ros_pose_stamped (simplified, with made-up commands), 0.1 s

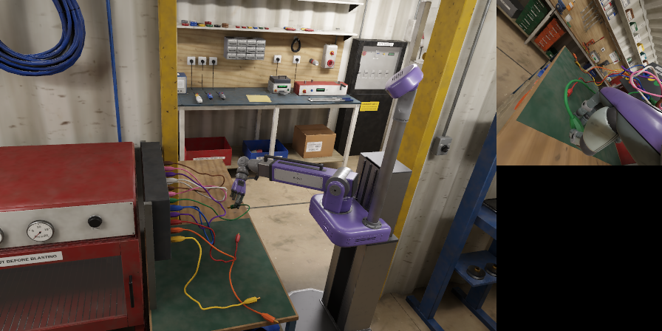R 490 -236 89, 29 14 -95, 23 95 21, 15, tips 14 32 121, 24 62 123, 5 62 123, -8 29 64, -17 31 57. Base. Camera 967 1343 1157, -28 -85 -45, -96 28 8
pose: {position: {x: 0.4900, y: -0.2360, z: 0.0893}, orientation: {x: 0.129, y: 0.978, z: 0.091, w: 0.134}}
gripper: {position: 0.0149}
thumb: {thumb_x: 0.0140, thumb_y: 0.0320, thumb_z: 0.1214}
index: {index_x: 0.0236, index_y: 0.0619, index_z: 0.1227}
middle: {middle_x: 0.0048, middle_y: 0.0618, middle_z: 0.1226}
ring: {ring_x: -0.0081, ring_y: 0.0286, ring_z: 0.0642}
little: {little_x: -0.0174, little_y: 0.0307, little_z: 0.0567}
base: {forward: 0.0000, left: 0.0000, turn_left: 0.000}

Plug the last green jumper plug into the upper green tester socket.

pose: {position: {x: 0.4767, y: -0.1742, z: 0.1057}, orientation: {x: 0.029, y: 0.988, z: 0.109, w: 0.103}}
gripper: {position: 0.0003}
thumb: {thumb_x: 0.0169, thumb_y: 0.0584, thumb_z: 0.1095}
index: {index_x: 0.0212, index_y: 0.0485, index_z: 0.1187}
middle: {middle_x: 0.0049, middle_y: 0.0479, middle_z: 0.1164}
ring: {ring_x: -0.0086, ring_y: 0.0289, ring_z: 0.0630}
little: {little_x: -0.0168, little_y: 0.0307, little_z: 0.0573}
base: {forward: 0.0000, left: -0.0001, turn_left: 0.000}
